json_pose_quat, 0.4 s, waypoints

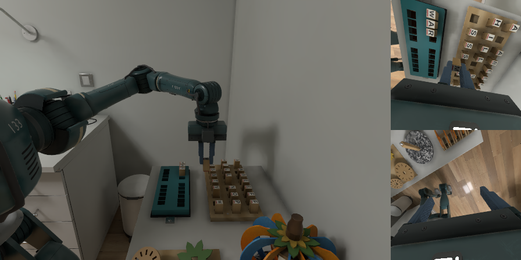R 373 -361 290, 0 0 -100, 0 -100 0, 110. L 464 339 94, 1 -1 -100, 97 26 1, 19. Base. Camera 564 -266 432, -20 91 -36, 97 22 1
{"right": {"position": [0.373, -0.361, 0.290], "rotation": [0.000, -1.000, 0.000, 0.000], "gripper": 0.110}, "left": {"position": [0.464, 0.339, 0.094], "rotation": [0.008, 0.610, 0.793, 0.001], "gripper": 0.019}, "base": [0.000, 0.000, 0.000]}

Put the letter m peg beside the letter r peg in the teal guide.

{"left": {"position": [0.398, 0.344, 0.087], "rotation": [0.007, 0.608, 0.794, 0.000], "gripper": 0.010}}
